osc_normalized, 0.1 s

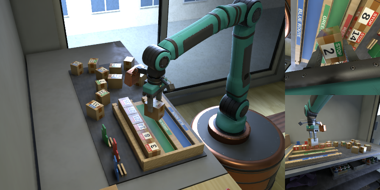R 579 383 156, 0 0 -100, 62 78 0, 50. Camera 676 1324 852, -4 -83 -56, -100 5 0

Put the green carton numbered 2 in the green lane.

[-0.060, 0.155, -0.006, 0.002, -0.004, -0.171, 0.15]
